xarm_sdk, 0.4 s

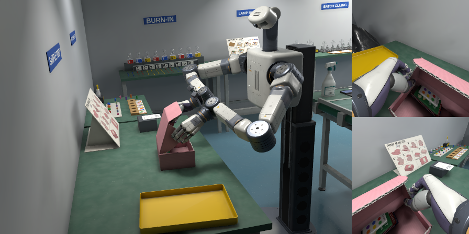R 546 -107 965, 64 32 -70, 51 -85 7, 9, tips 18 33 125, 20 59 128, 4 55 124, -13 52 122, -27 54 109. L 562 117 963, 59 -41 -70, -63 -78 -8, 2, tips 17 -40 123, 21 -61 126, 4 -55 124, -13 -52 122, -27 -54 110. Base. Camera 815 1592 1544, -16 -94 -31, -98 19 -7
right.set_servo_cartesian([545.5, -107.5, 964.7, 173.9, -45.5, 35.5])
right.set_gripper_position(83)
right.move_thumb(18.0, 32.8, 124.6)
right.move_index(20.5, 59.5, 127.8)
right.move_middle(4.0, 54.8, 124.2)
right.move_ring(-13.0, 52.1, 122.1)
right.move_little(-27.2, 53.6, 109.2)
left.set_servo_cartesian([562.4, 117.5, 963.4, -173.9, -45.3, -43.3])
left.set_gripper_position(21)
left.move_thumb(16.6, -40.2, 123.0)
left.move_index(20.5, -60.7, 125.7)
left.move_middle(4.3, -54.6, 124.3)
left.move_ring(-12.6, -52.4, 122.0)
left.move_little(-27.5, -54.2, 109.6)
base.move(0.0, 0.0, 0.0)

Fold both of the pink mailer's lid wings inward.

right.set_servo_cartesian([527.7, -103.9, 937.9, 161.5, -53.7, 45.9])
right.set_gripper_position(0)
right.move_thumb(13.7, 37.0, 123.5)
right.move_index(21.5, 57.5, 125.8)
right.move_middle(4.0, 55.2, 124.3)
right.move_ring(-13.1, 52.5, 122.2)
right.move_little(-27.4, 53.8, 109.2)
left.set_servo_cartesian([544.4, 117.2, 938.1, -162.6, -53.4, -52.6])
left.set_gripper_position(0)
left.move_thumb(13.4, -42.6, 122.5)
left.move_index(20.7, -52.1, 123.3)
left.move_middle(4.3, -54.5, 124.3)
left.move_ring(-12.6, -52.6, 121.8)
left.move_little(-27.6, -54.2, 109.6)
base.move(0.0, 0.1, 0.0)
